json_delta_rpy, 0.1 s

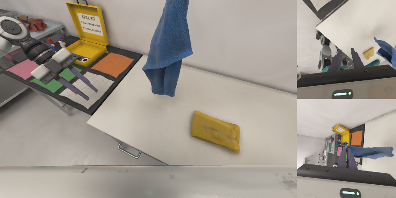R 479 -84 1377, 64 56 -53, -28 -48 -83, 5. L 421 241 1002, -19 -53 -83, 68 -68 28, 36. Base. Head 0 54. Camera 143 0 1351, 58 0 -81, 0 -100 0

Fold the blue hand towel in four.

{"right": {"grip": 0.00}, "left": {"position": {"x": 0.6, "y": -5.2, "z": -0.9}, "rotation": {"roll": -0.4, "pitch": 1.4, "yaw": 3.9}}}
